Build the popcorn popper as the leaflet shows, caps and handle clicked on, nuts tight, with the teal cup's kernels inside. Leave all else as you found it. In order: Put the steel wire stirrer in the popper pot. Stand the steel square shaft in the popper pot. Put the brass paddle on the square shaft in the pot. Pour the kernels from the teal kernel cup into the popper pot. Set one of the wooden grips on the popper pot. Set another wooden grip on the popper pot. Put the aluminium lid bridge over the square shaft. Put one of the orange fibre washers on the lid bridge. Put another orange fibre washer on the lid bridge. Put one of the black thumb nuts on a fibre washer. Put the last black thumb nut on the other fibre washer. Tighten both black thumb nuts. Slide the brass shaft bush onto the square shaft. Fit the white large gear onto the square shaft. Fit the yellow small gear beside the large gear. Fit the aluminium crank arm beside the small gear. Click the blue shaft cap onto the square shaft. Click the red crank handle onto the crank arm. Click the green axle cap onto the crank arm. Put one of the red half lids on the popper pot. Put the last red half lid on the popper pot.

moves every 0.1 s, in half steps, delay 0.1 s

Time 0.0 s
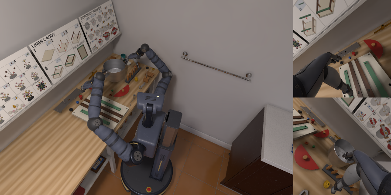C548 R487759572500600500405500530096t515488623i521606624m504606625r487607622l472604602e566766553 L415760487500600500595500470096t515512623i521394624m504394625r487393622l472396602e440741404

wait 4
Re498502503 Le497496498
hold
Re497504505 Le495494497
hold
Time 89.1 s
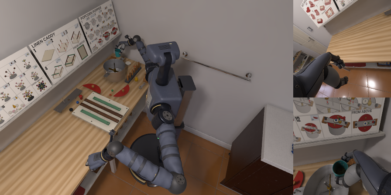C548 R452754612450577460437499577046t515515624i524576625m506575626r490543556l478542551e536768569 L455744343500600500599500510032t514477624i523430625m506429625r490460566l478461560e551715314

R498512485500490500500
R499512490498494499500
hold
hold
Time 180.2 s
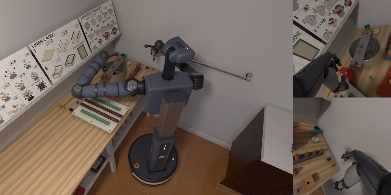C548 R527752597500600500484500599082t515498624i524595625m506596626r490540566l479539560e598748560 L428744533500600500553500415020t516477606i517429607m506456574r490460566l478461560e412714438

B500500571
R498500499 B500500575
L499500497 B500500579
B500500580
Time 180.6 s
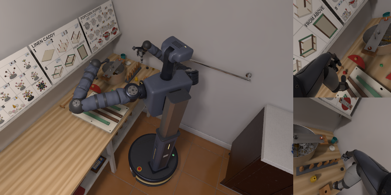C548 R496752588500600500462500593082t515498624i524595625m506596626r490540566l479539560e573748567 L414744503500600500570500429020t516477606i517429607m506456574r490460566l478461560e419715408

B500500580
B500500578
B500500575
B500500570
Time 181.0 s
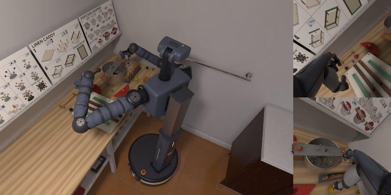C548 R467752571500600500442500581082t515498624i524595625m506596626r490540566l479539560e546748569 L406744470500600500585500447020t516477606i517429607m506456574r490460566l478461560e434715378

B500500563
B500500555
L501500503 B500500546
R503500502 B500500536
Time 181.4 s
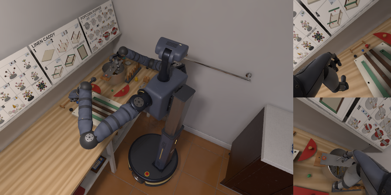C548 R448752555500600500429500570082t515498624i524595625m506596626r490540566l479539560e527748566 L405744445500600500592500462020t516477606i517429607m506456574r490460566l478461560e448715359

B500500525
R502500504 L501498503 B500500514
R502500504 L501498506
hold
